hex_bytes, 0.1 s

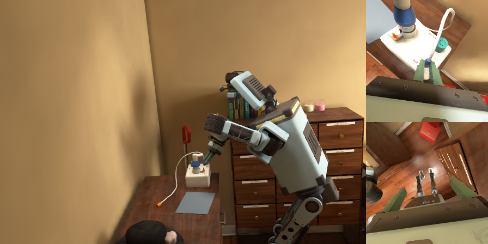R 285 516 2173, 0 100 0, 43 0 90, 110. L 61 744 1889, -64 71 -28, -39 1 92, 14. Base. Camera 837, -2 25 97, 100 10 0

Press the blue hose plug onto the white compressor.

800800800800800800000800800800800800800EC0800800800
